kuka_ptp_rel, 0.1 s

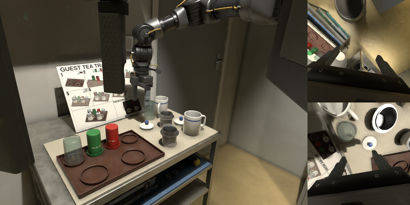R joints 90 50 -113 83 -65 4 69, 542 -444 124, 2 3 -100, -81 59 0, 78. L joints 138 37 -116 138 -65 28 -171, 372 240 388, 0 0 -100, 0 100 0, 110. Torso joints 874. Base. Camera 286 361 442, 22 -91 -36, -97 -24 2

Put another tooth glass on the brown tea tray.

R: PTP_REL {A1 1.22, A2 1.16, A3 -2.05, A4 -0.67, A5 0.23, A6 0.85, A7 -1.32}
L: PTP_REL {A1 0.20, A2 0.08, A3 0.02, A4 -0.14, A5 -0.09, A6 0.29, A7 -0.20}
SET_torso({t1 -1.6})
